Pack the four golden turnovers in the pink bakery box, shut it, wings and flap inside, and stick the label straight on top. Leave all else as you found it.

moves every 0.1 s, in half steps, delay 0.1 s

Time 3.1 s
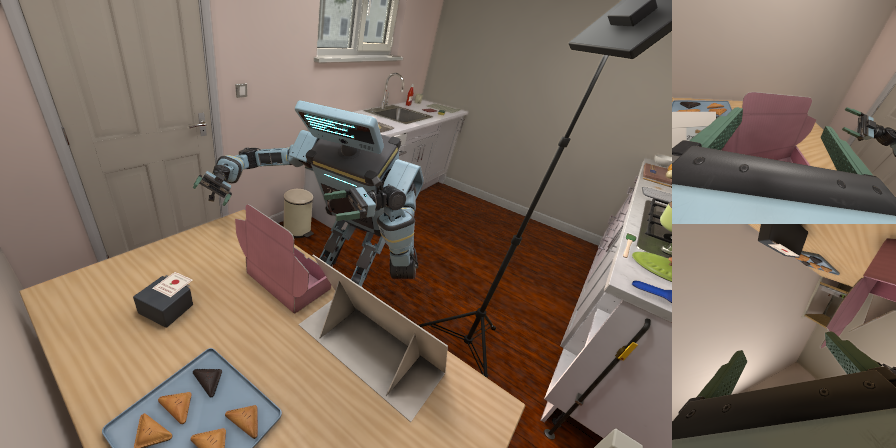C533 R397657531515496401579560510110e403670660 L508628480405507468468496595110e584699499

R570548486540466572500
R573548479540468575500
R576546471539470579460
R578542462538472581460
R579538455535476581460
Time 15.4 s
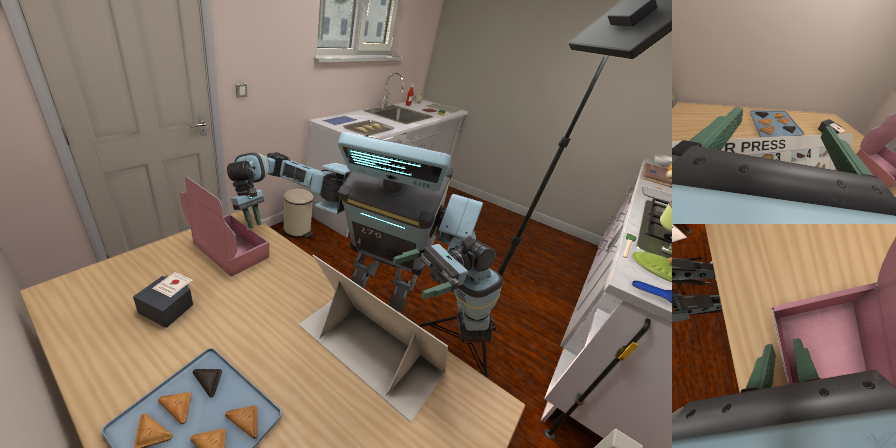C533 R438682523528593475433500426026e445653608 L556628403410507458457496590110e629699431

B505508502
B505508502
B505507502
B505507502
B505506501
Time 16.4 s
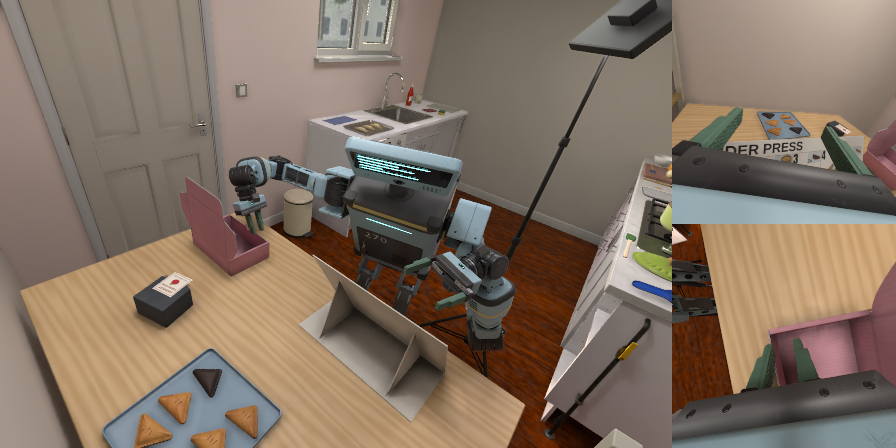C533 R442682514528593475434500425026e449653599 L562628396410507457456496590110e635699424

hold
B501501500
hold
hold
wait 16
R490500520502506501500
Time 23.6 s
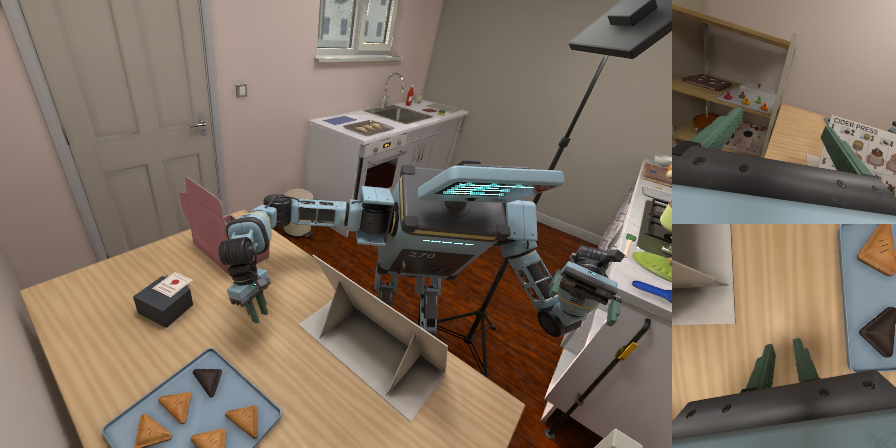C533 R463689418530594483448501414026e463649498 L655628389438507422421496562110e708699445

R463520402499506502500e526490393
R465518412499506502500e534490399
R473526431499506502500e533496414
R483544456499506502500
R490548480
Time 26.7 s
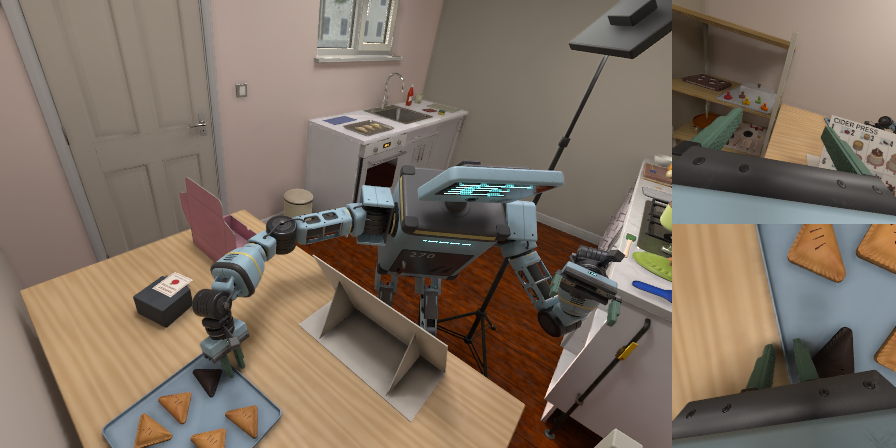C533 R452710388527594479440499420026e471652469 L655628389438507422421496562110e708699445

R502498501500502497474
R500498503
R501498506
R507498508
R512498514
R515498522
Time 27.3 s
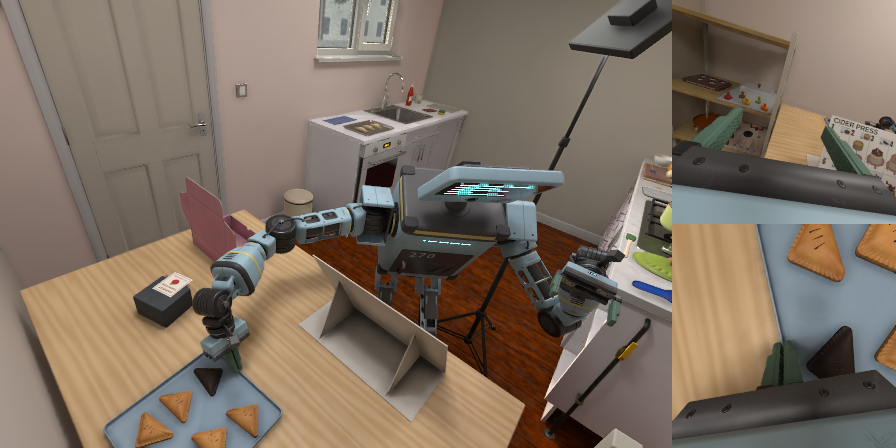C533 R452710389527594479439500421002e470652471 L655628388438507422421496562110e708699445

R521498532500502500500
R529498538
R534498547501502498500
R539498554501504498500
R543498559498504499500
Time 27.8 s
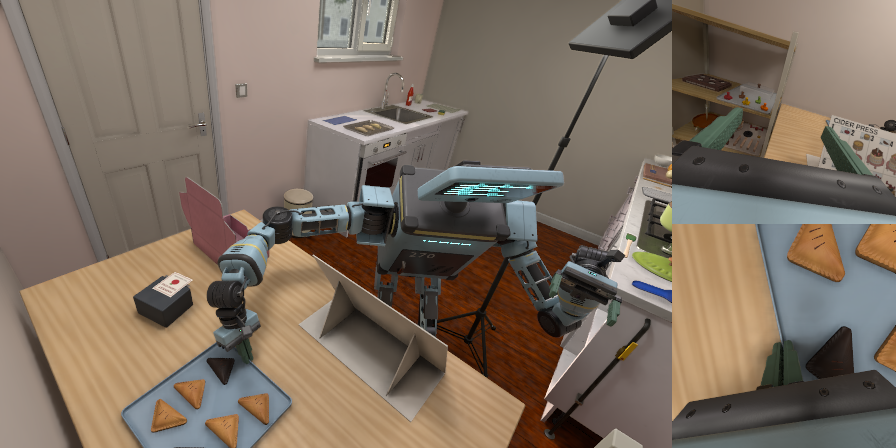C533 R459710398527594479438500422003e465651484 L655628388438507422421496562110e708699445

R546498562498504499500
R547496563
R547496563501502498500
R544496560498504499500
R539498557498504499500
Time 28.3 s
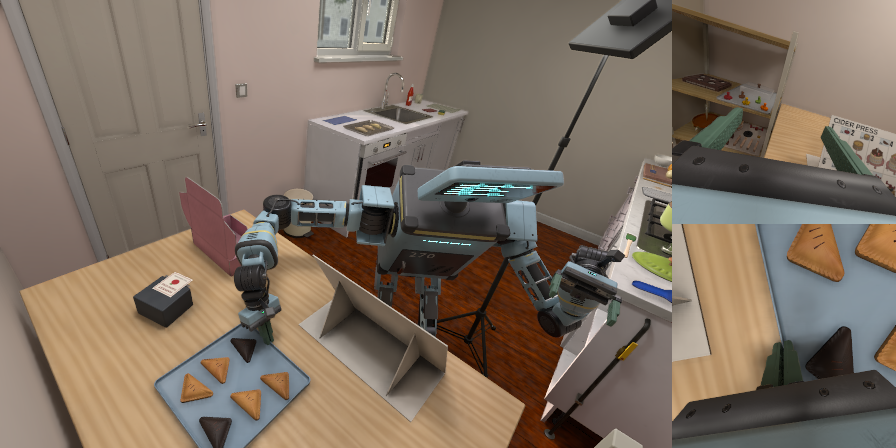C533 R471710415526594478434500424003e463651503 L655628388438507422421496562110e708699445

R536498548
R531496542501502498500e502502542
R525496533e502508532
R519498525498502499500
R512498517
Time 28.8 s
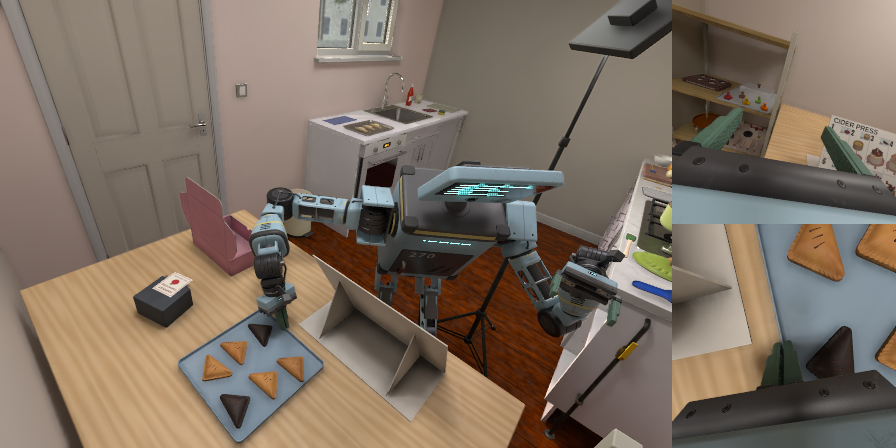C533 R480710427526594477432501426002e463651516 L655628388438507422421496562110e708699445

R507498511500500500523
R503498505
hold
R500500500
hold
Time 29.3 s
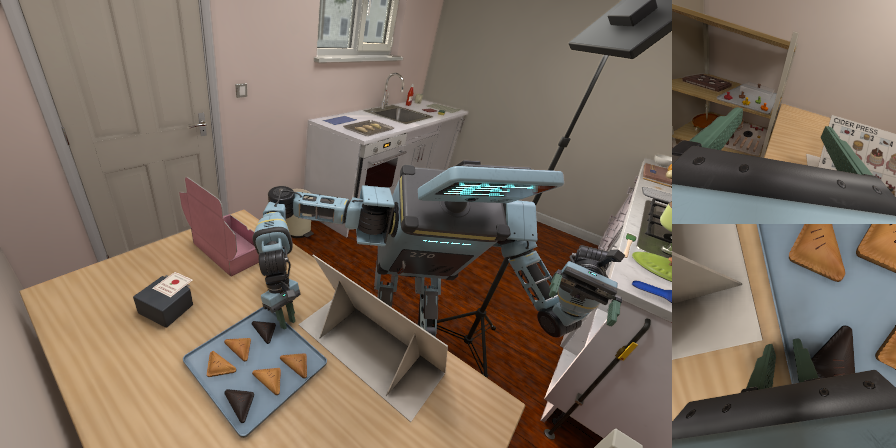C533 R482709430525594477432500427025e464651519 L655628389438507422421496562110e708699445

R500492500
R500482500
R500466500
R500456500
R500470500
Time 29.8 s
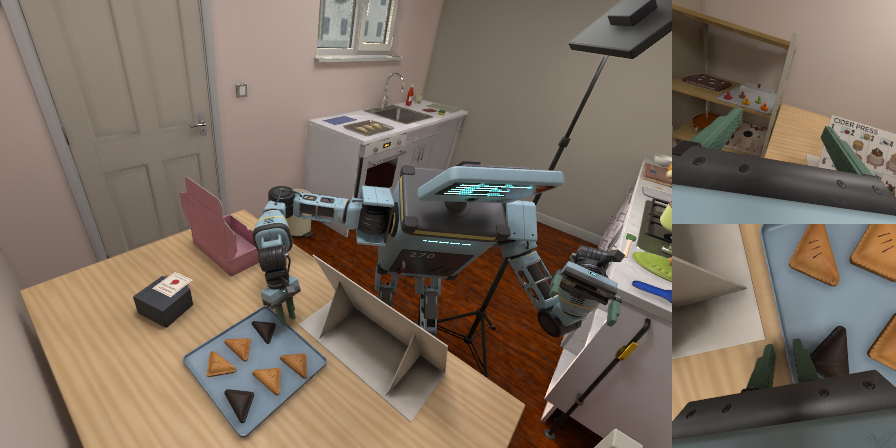C533 R482704430525594477432500427025e464651519 L655628388438507422421496562110e708699445

R500490500
hold
hold
R508492473498498499540
R518484445497496498540
R525478420497494495540
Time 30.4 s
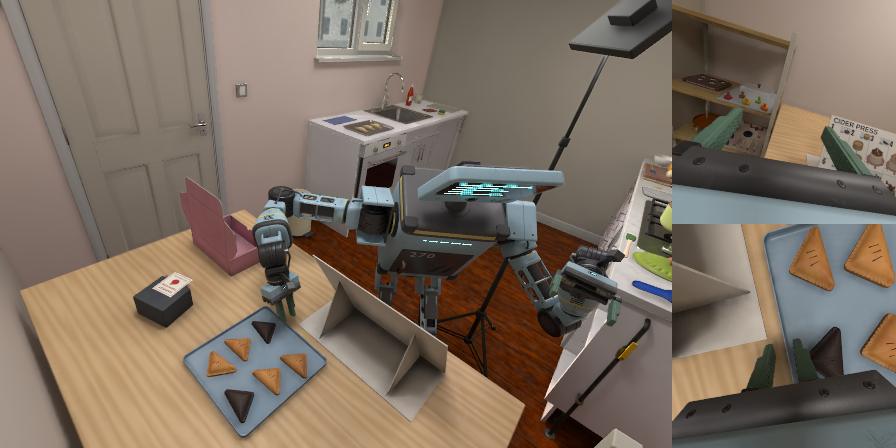C533 R482701428526594476432500426029e464651517 L655628389438507422421496562110e708699445

R529478408495492493540
R531490410493490492527
R526508421494490495500
R519526441494492495500
R513534461495496496500
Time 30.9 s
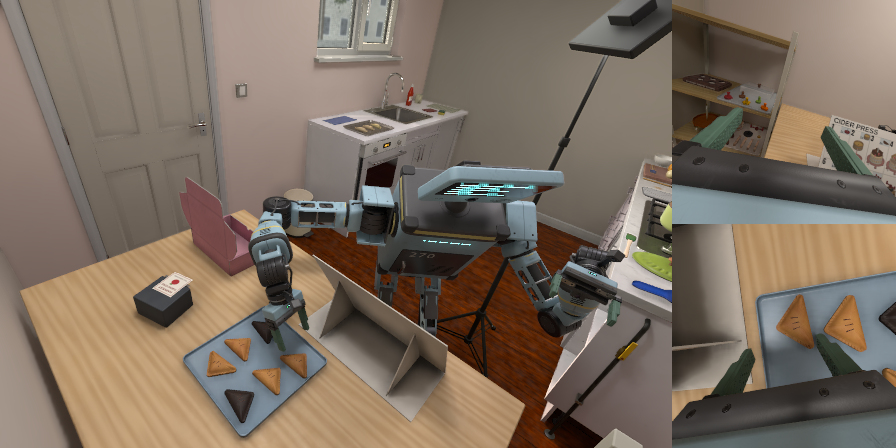C533 R490698405533591475439500421085e463650496 L655628388438507422421496562110e708699445

R505524481497498498500
hold
hold
hold
R508506493500502500482
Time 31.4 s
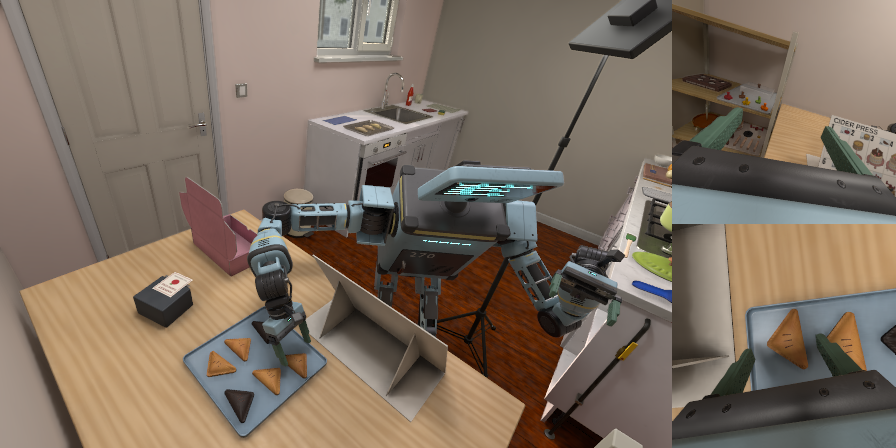C533 R491702400535590474441500420085e464651491 L655628388438507422421496562110e708699445

R516514487
R515524491
R505528497
R500526500
R500522500
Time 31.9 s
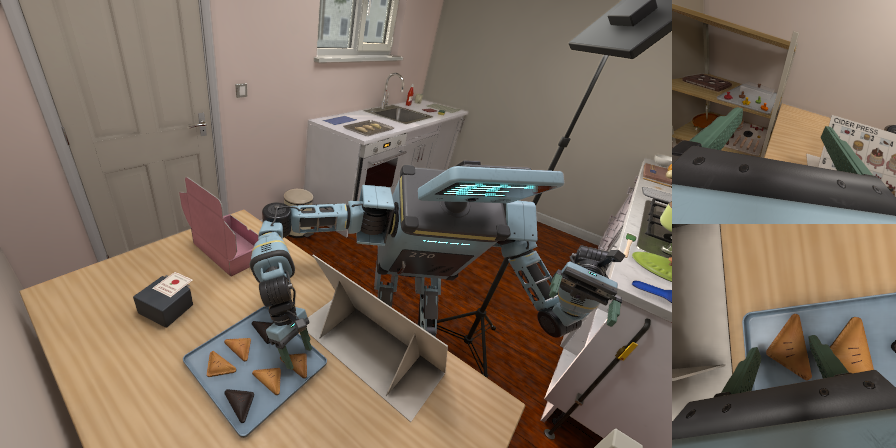C533 R494707398535590474440500420067e464652489 L655628388438507422421496562110e708699445

R500514500
hold
hold
R500500500502500501478
hold
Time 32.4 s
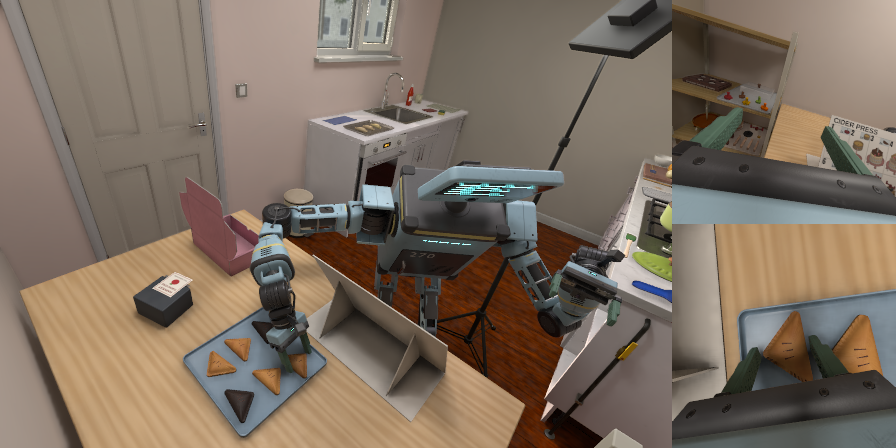C533 R494710398535590473440500420067e464652489 L655628388438507422421496562110e708699445

R500500500500500500500
hold
hold
hold
R500498500
R500490500
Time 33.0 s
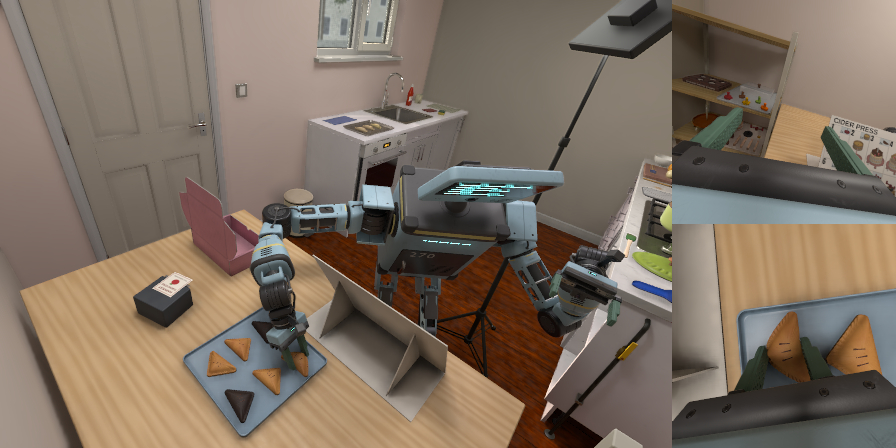C533 R493710398535590474440500420045e464652488 L655628388438507422421496562110e708699445

R500478500
R500462500
R501448498
R501440498
R500444500
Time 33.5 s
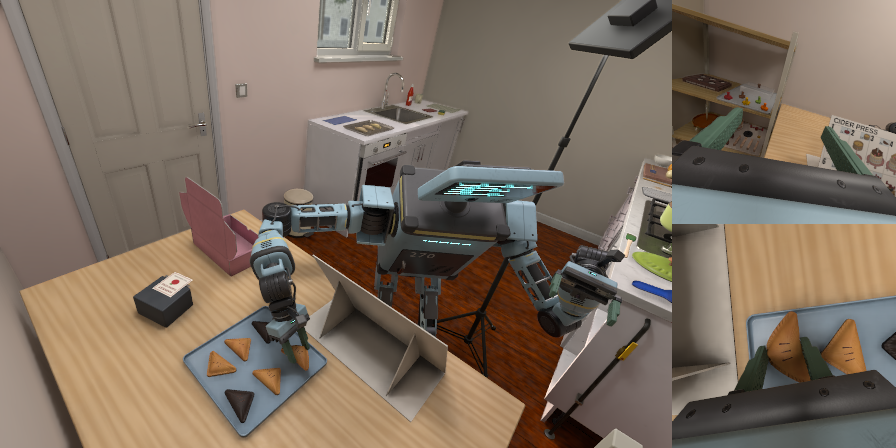C533 R494701398535590474440500420045e464651489 L655628388438507422421496562110e708699445

R500464500
hold
hold
hold
R491498528
R481494559499502502500
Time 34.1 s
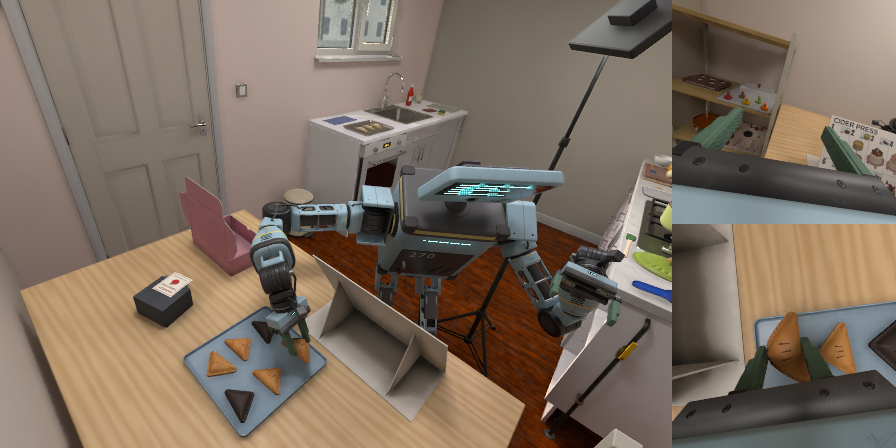C533 R494694398535590474440500420045e464650489 L655628388438507422421496562110e708699445

R470488586
R466486601497502500500e497504607 Le500500500
R466488608497502500500e504510615
R466488608499502502500e513512612
R465488610500502503500e520512610
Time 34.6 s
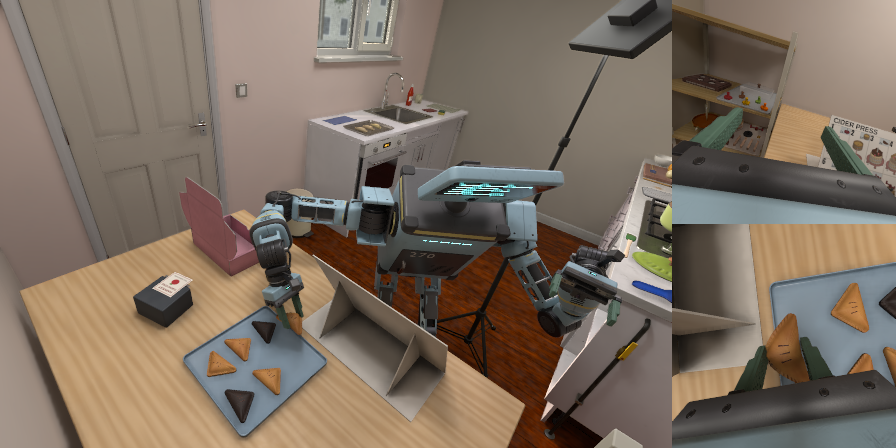C533 R486692421533590471438497421045e463651513 L655628389438507422421496562110e708699445

R466486608499502502500e528514606
R465486605e535514601
R464488607500502500500e541512596
R464486607499504502500e548512591
R463486606e551514586
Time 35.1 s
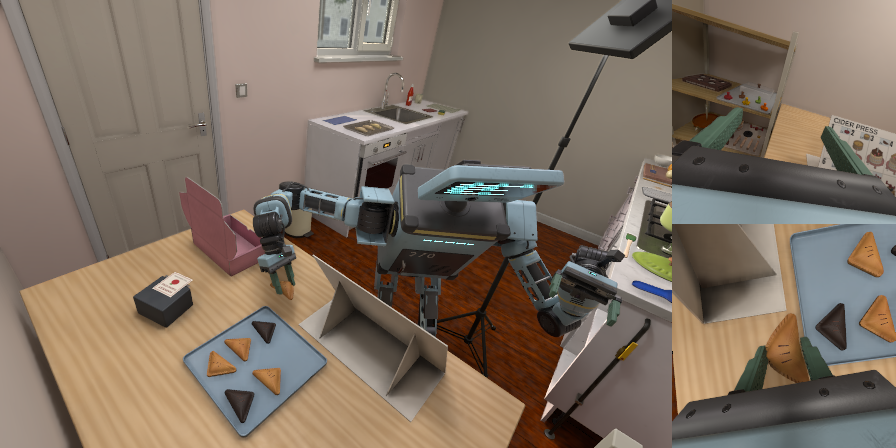C533 R477688450531590469437495423045e471654542 L655628388438507422421496562110e708699446

R457488603499502502500e551514574
R449490597499502502500e545510559
R441494594500502500500e540504547
R433494588499502502500e533504536
R426496584499504502500e523504523
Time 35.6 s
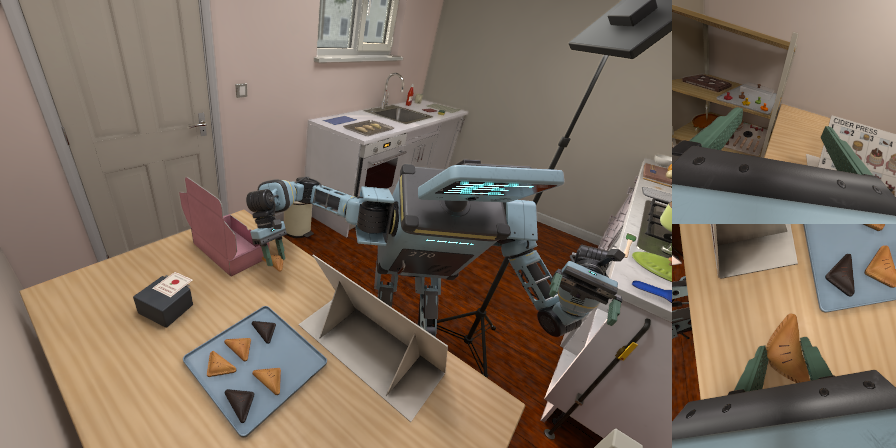C533 R464686478529589466435493425045e485657561 L655628389438506422421496562110e708698446

R420496579e510498510
R412498573499502504500e498496499
R407498567498502506500
R403500561495500506500e484478485
R401500554494500508500e478466480 Le500498503
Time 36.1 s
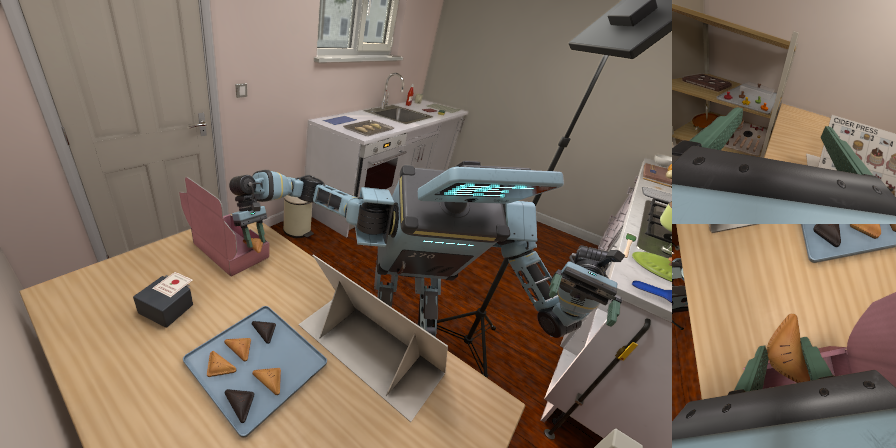C533 R445685497527589464433490426045e487657563 L655628388438507422421496562110e708699445

R413500543494500508500
R430500534495500506500
R461502517
R486500502
hold
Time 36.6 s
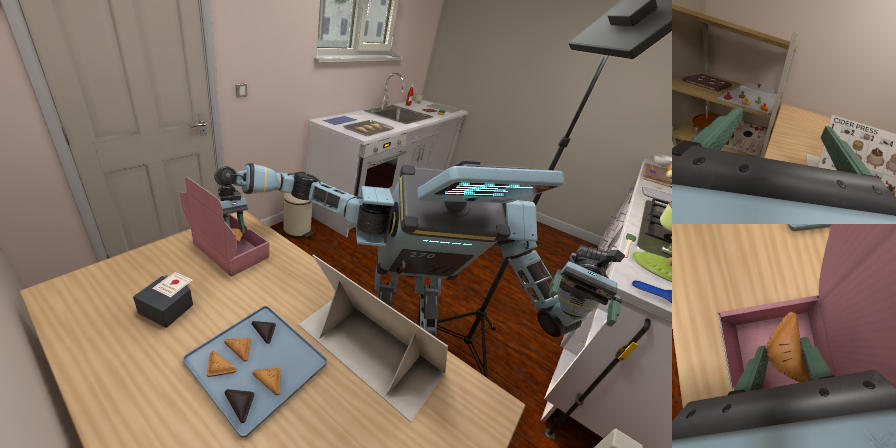C533 R423685510523588458434483427045e481652558 L655628388438507422421496562110e708699445

hold
R498500499
hold
R495512496
R489534489
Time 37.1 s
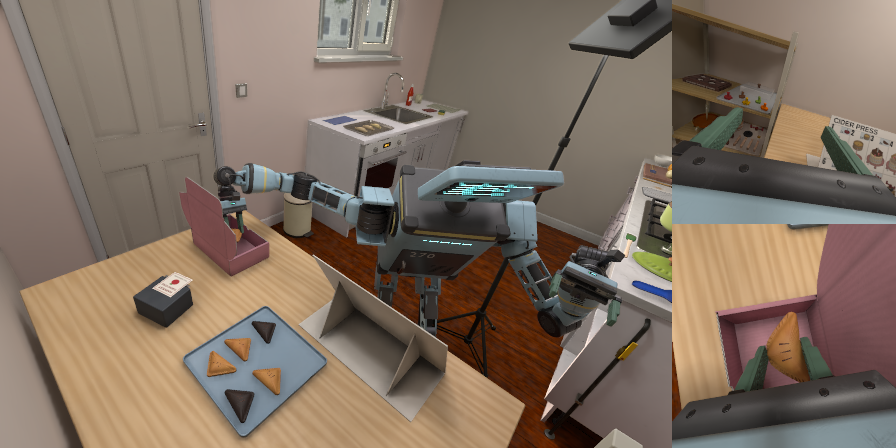C533 R422685510522588459434482427045e481652557 L655628388438507422421496562110e708699445

R484554482
R480564480502502501500
R484564485
R489558489
R492548494e496524489 Le500500500
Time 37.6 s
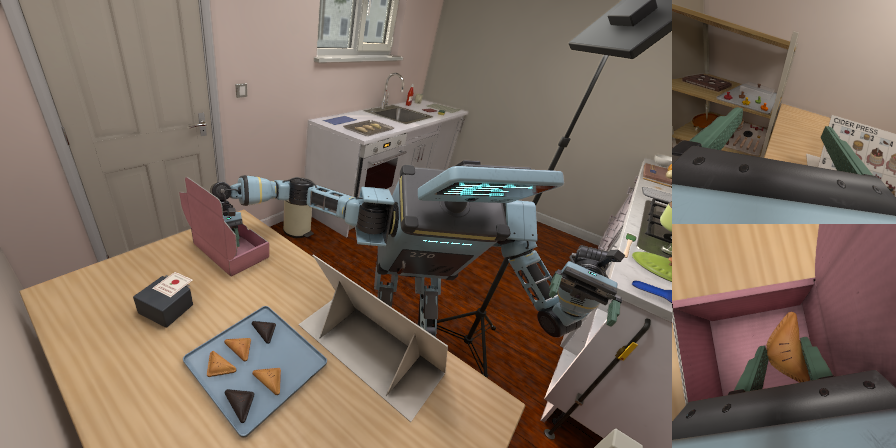C533 R418700506522589459433483427045e479656554 L655628388438507422421496562110e708699445

R495538496e496524492
R497526498500500500515e497512495
hold
hold
hold
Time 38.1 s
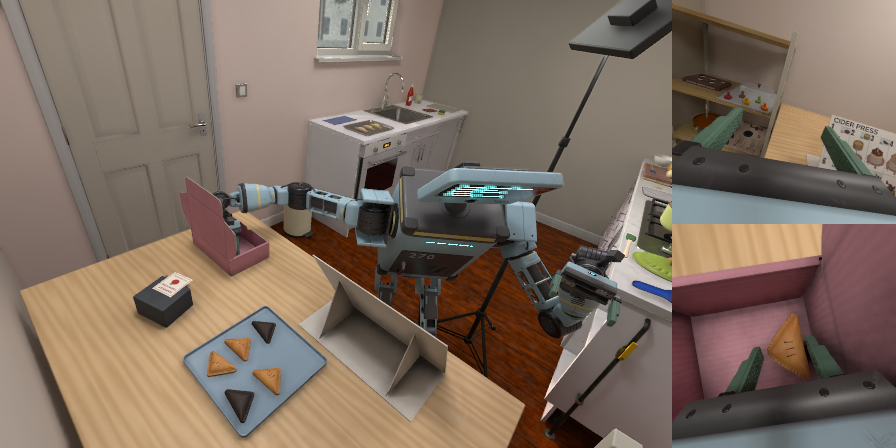C533 R417707505522589459433483427060e478660552 L655628388438507422421496562110e708699445

hold
R500502500
hold
hold
hold
R505478504
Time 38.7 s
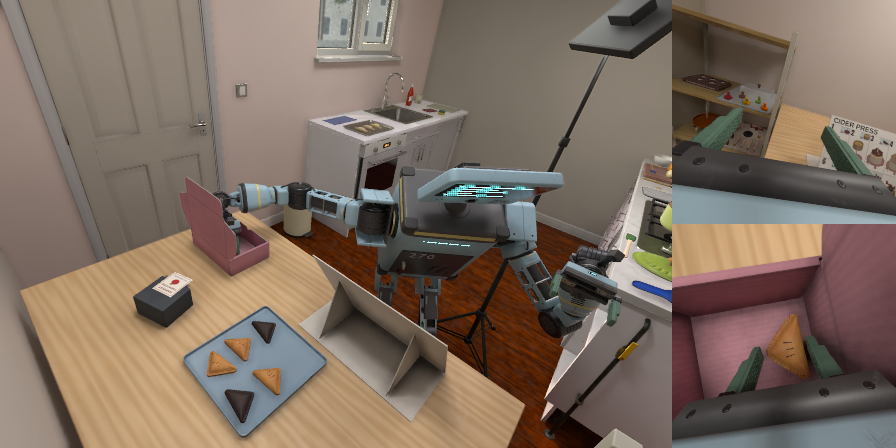C533 R417707505522589459433483427060e478660552 L655628388438507422421496562110e708699445

R510454510
R518430516502500501500
R528416517e517472526
R543424503504500501500e522478530
R558444487504500501500
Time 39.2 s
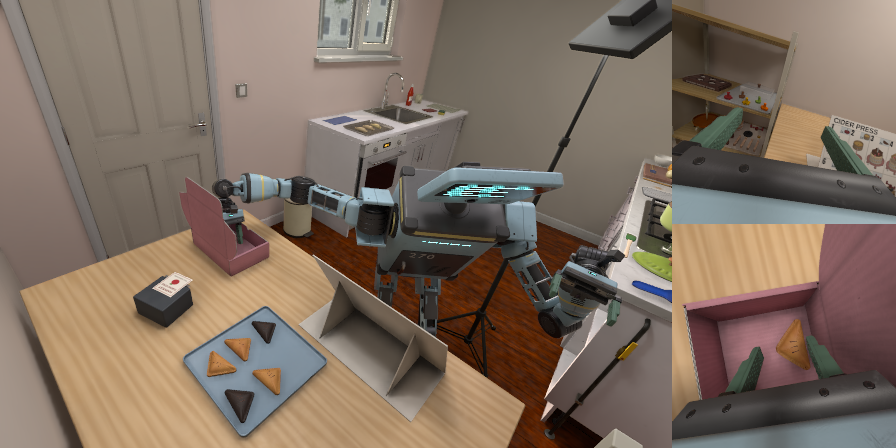C533 R421693507521589460434483427060e481655556 L655628388438507422421496562110e708699445

R577468467504498501500
R590488451504498501500
R593498441504500501500e526508525
R591500437504500501500e516508515
R586502430506498502500e503498502
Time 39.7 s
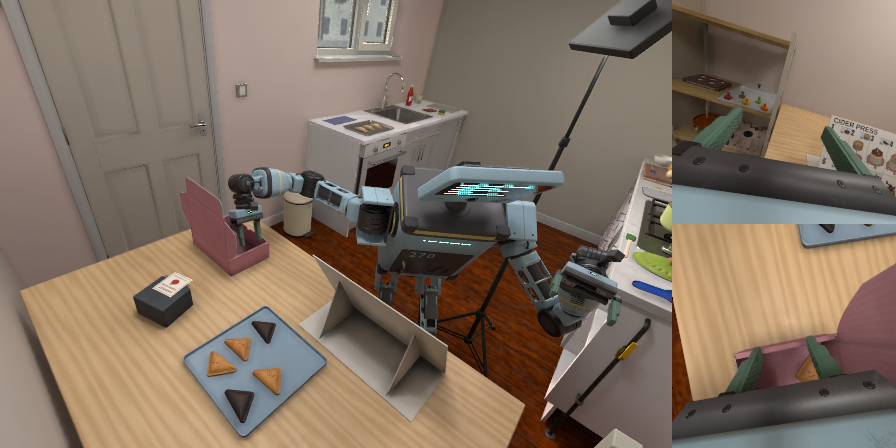C533 R441685498519592465434485426060e488653565 L655628388438507422421496562110e708699445

R582502425508498503500e492490494
R572502419508500503500e478490480
R560504417508500503525
R540508414509498502500
R521510409508498503500
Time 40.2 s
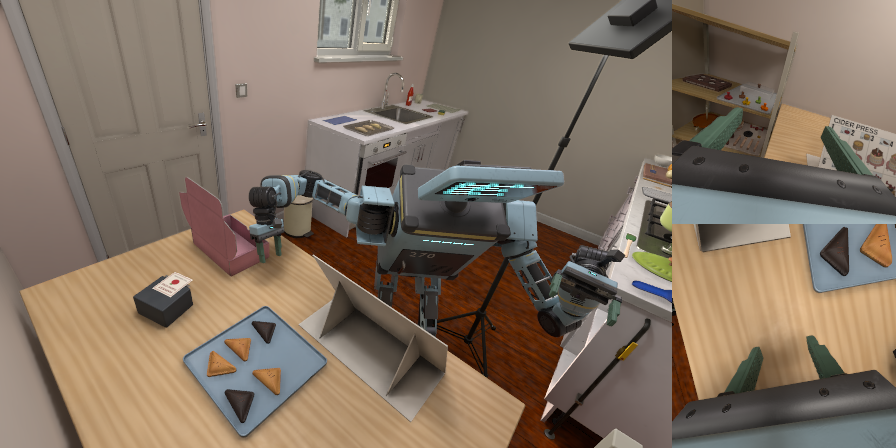C533 R462686478516595472435489425069e485650561 L655628388438507422421496562110e708699445

R500514403508500503500e440488415
R484516401508500503500e442496403
R472516396508500503500e446496391
R467516397509500505500e454496384
R467516397509500505500e464502387
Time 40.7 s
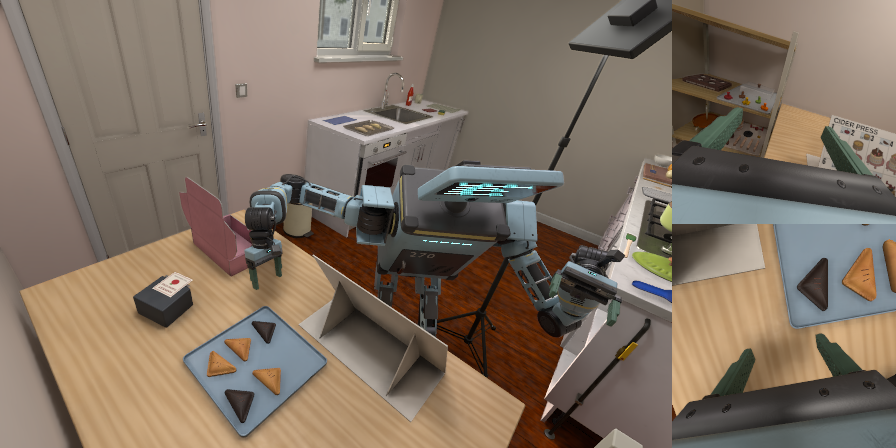C533 R461689452514597480436493424085e469647537 L655628389438507422421496562110e708699445

R467518397508498506500
R467518397508498506500
R467518397509500505500
R475526406509500505500
R483534418508500506500
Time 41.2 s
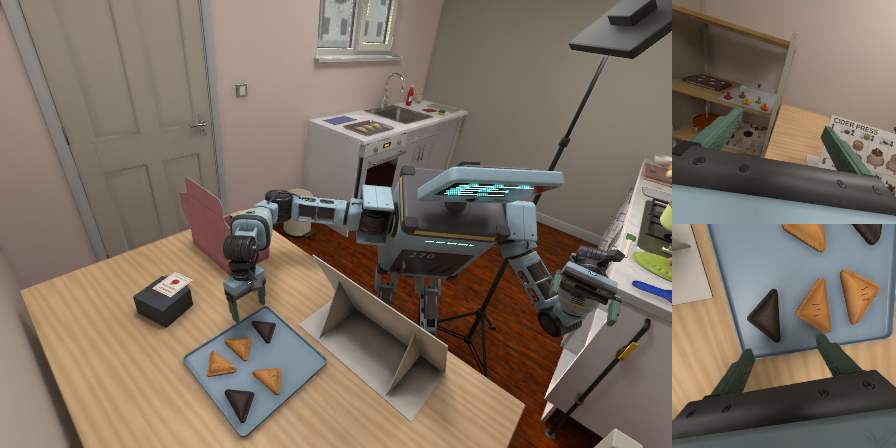C533 R452694424510599489436498423085e463649504 L655628389438507422421496562110e708699445

R495540442506500505500
R503540464505500504500
R502526484
R501508496500500503500
hold
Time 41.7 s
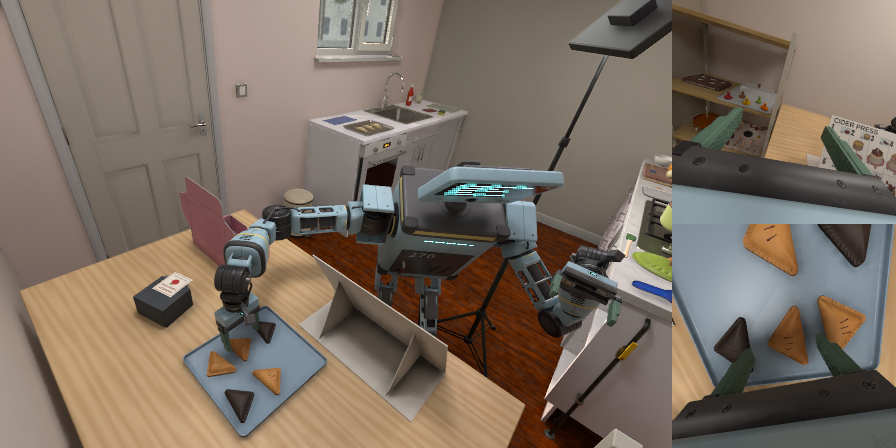C533 R451703409507600494437500423085e465653487 L655628388438507422421496562110e708699445

hold
hold
hold
R497512500501500498483
R496522499
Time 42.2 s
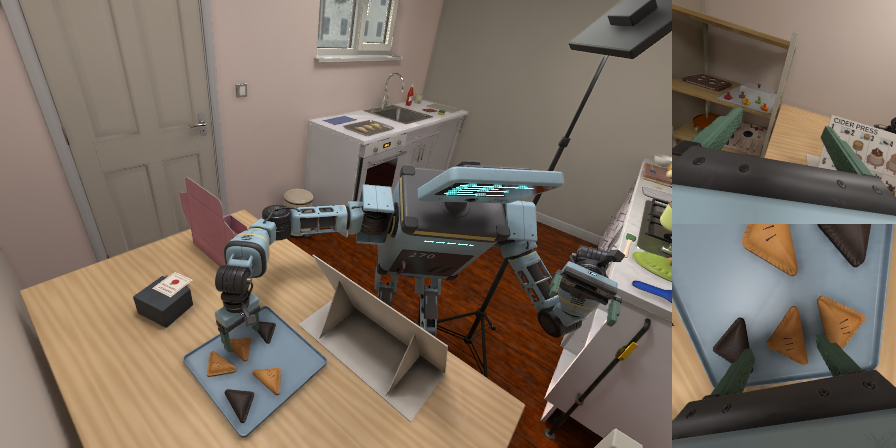C533 R451703409506600494437500423085e465652487 L655628388438507422421496562110e708699445

R498528499
R500526500
R500524500
R500518500
R500510500
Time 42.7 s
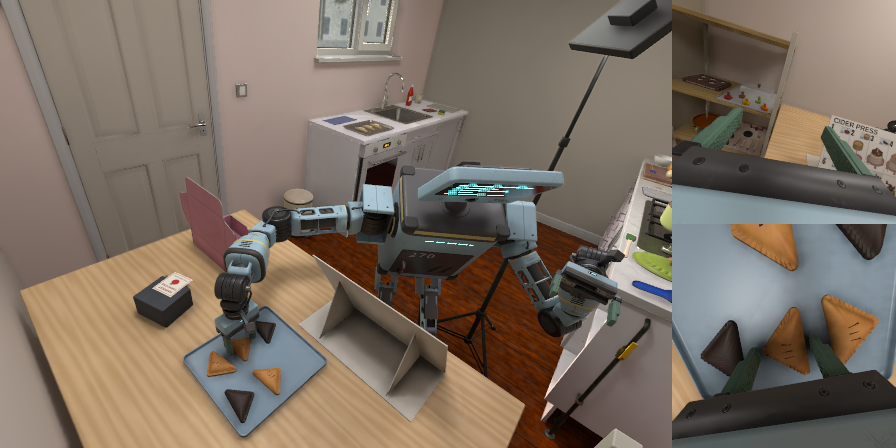C533 R451709409507600495437501423068e465654487 L655628388438507422421496562110e708699445

hold
hold
R499500502500502500478
R500500503497502500500
hold
R500498500500500500500
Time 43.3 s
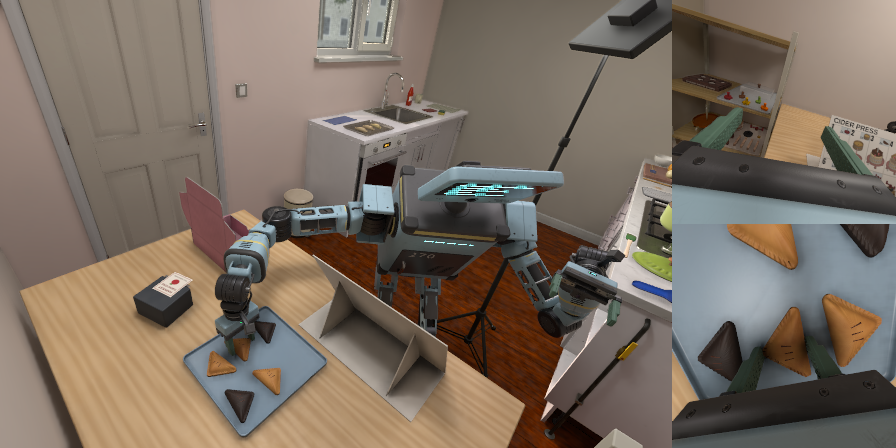C533 R451711409507600494436500423051e465654487 L655628388438507422421496562110e708699445

R498490499
R498480499
R500462500
R502448501
R500440500e500486497
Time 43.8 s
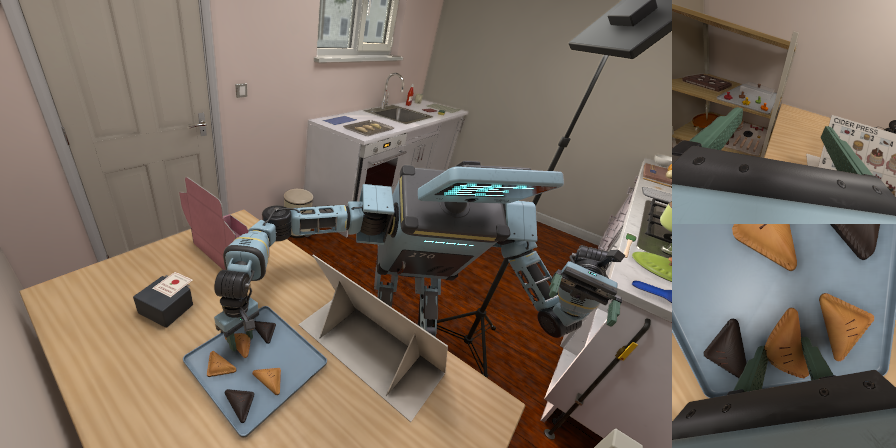C533 R450706409507600494436500423046e465653487 L655628388438507422421496562110e708699445

R500444500e500484497
R501464498
hold
hold
hold
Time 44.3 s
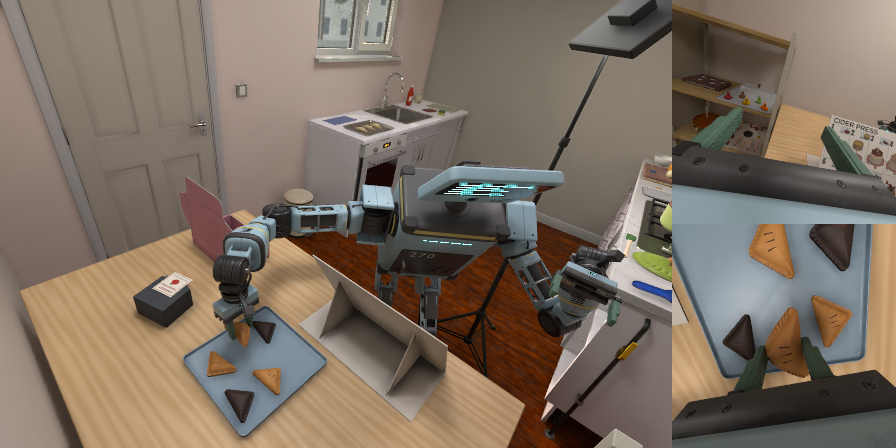C533 R451695409507600494436500423046e465651487 L655628388438507422421496562110e708699445

hold
R505496529
R510490561499502502500
R515486591
R519484605499502502500
R520484610499502502500
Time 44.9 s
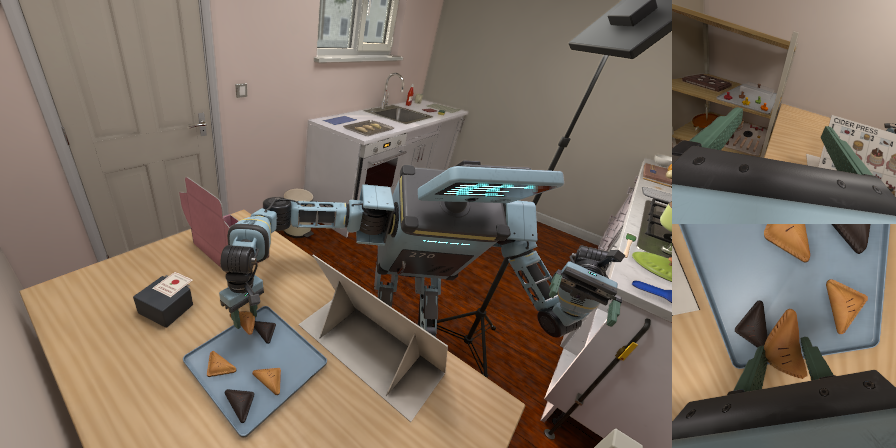C533 R453694421506600493435499424046e463649500 L655628388438507422421496562110e708699445

R520484610497502500500e512488617
R520484613e521496616
R520484613499500502500e529500612
R519486612499502502500
R517486610
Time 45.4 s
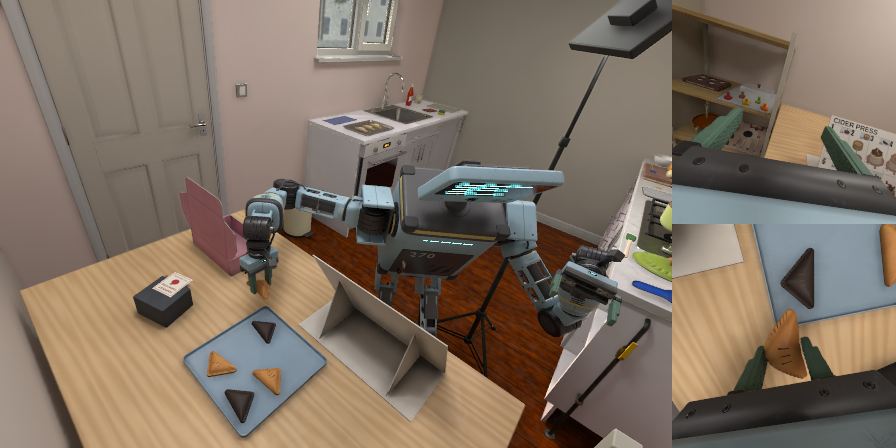C533 R458690451503600491434495425046e467647531 L655628389438507422421496562110e708699445

R510484610499502502500e553502601
R498486606e557510593
R476490598e553510578
R457492591499500502500e549506561
R437494586499502502500e538506543
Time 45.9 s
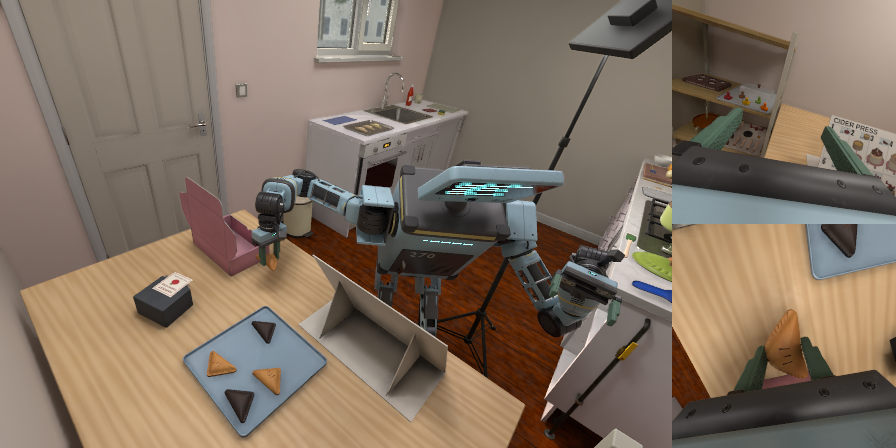C533 R460686477502599489433493426046e481648557 L655628389438507422421496562110e708699445

R423496582499502502500
R415498576498502503500
R410498572
R407498569498500503500e498504499
R405500565496500505500e490508490
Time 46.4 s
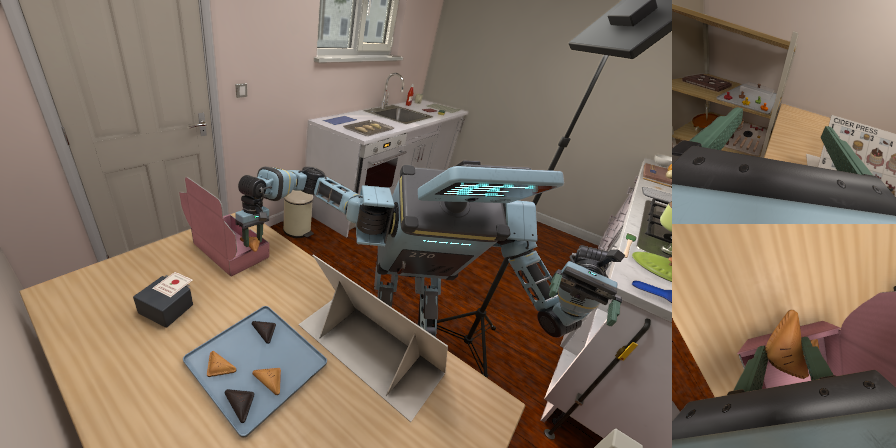C533 R438685501500599487432490427046e488648565 L655628389438507422421496562110e708699445

R405500565496500505500e484502485
R405498565498500506500e479496478
R405500562498500506500e475494470
R409506558498500506500
R422524541
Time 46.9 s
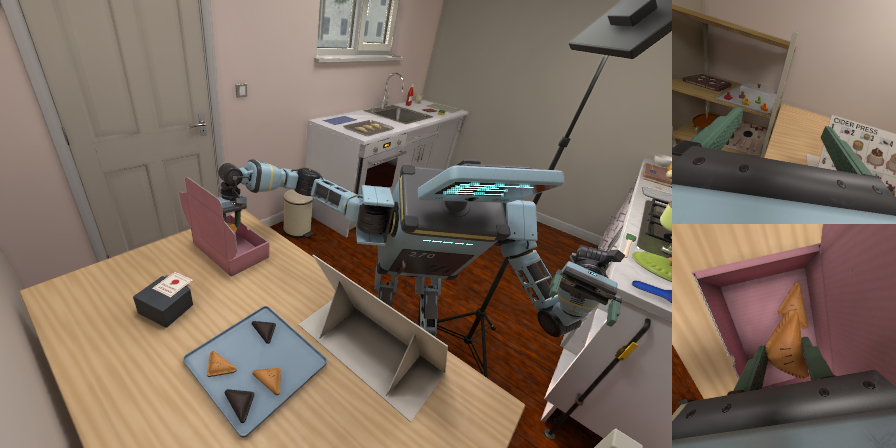C533 R413685520497598483433485427046e483648560 L655628389438507422421496562110e708699445

R441544520498500503500
R460560502
R473566492
R484562488
R490552490e493528489
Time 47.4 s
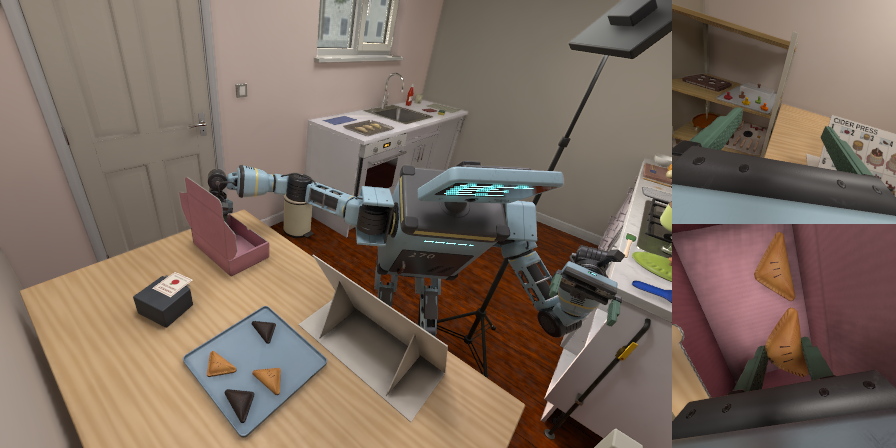C533 R399698525495598481433483428046e477651551 L655628389438507422421496562110e708699445

R493542492
R497532495502500501515
R498518499
hold
hold
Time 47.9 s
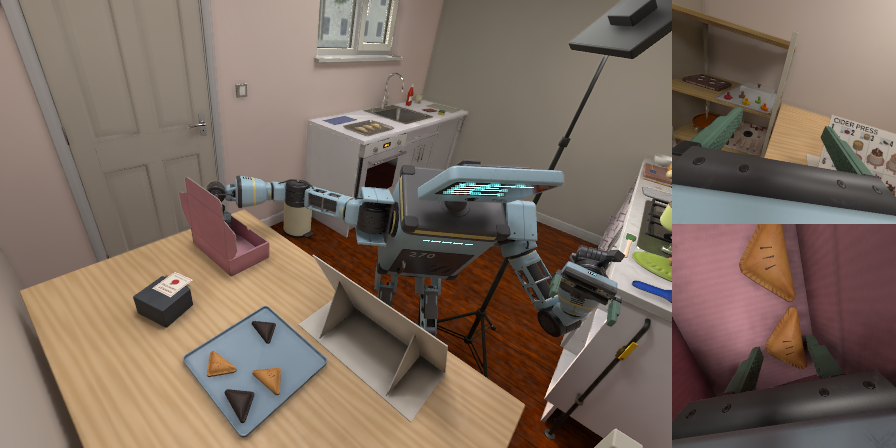C533 R397708523495598482433483427061e476656549 L655628388438507422421496562110e708699446

hold
hold
R505478504
R510454510
R517428514
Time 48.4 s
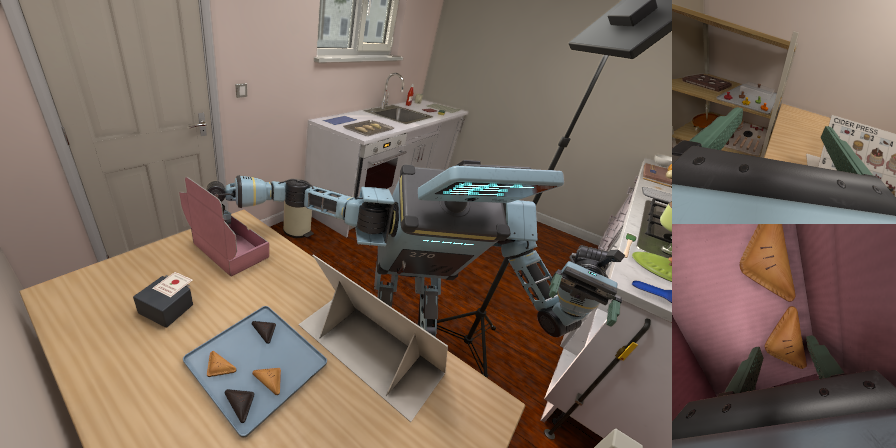C533 R398706523495598482433483427061e476655550 L654628388438507422421496562110e708699445

R529414512498500499500e516468525
R544422499500500497500e524478531
R560444479
R574470454500498497500
R587492439498498496500
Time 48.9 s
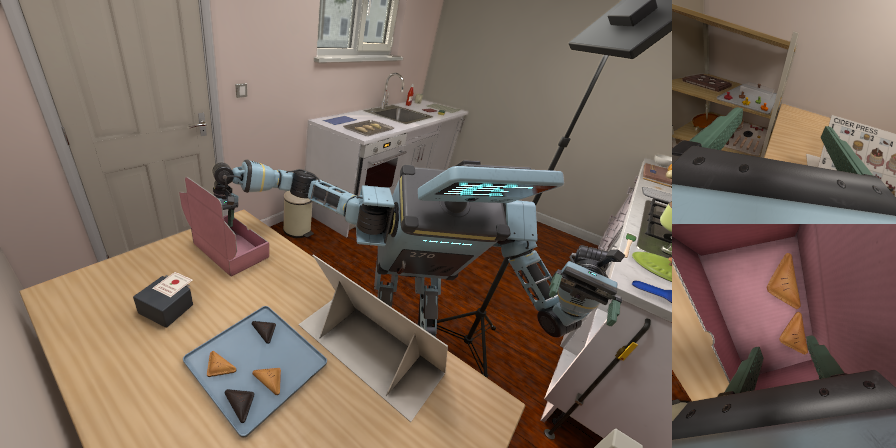C533 R407687524495598482433483427061e481649557 L655628389438507422421496562110e708699445

R592500432e529516531
R593500431498500496500e521518522
R594500429
R593500428498498496500
R591502427499498494500
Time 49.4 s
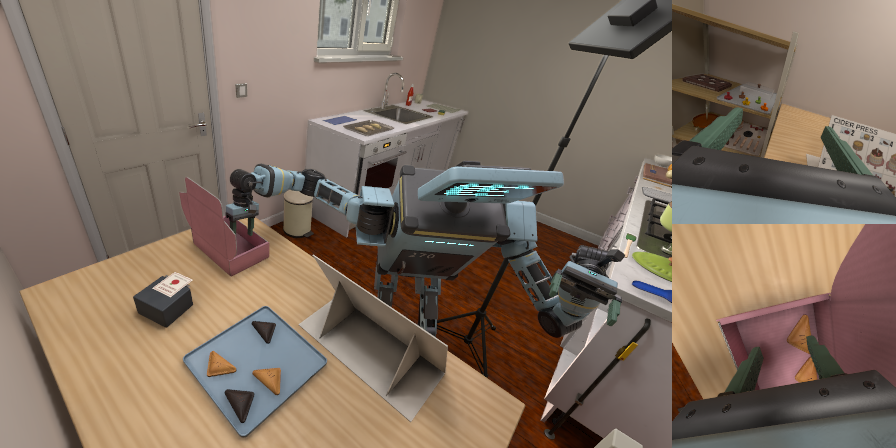C533 R431686506497598481433484427061e489651565 L655628389438507422421496562110e708698445

R588502424498498493500e494506495
R583502418498498493500e481508482
R575502414499498492500e471502472
R563506407497496490500e459496455
R545508401497496490500e449496439
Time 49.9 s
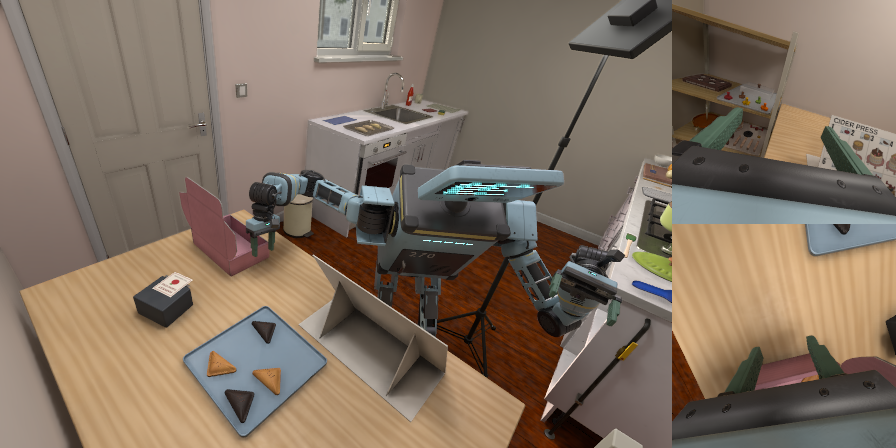C533 R454686486502598481434487426061e486651562 L655628389438507422421496562110e708699445

R530512394499498492500e443492424
R517516391498498493500e444492415
R512516387498496493500e448498411
R511514386498496493500e453500404
R512516387498498493500e460500399
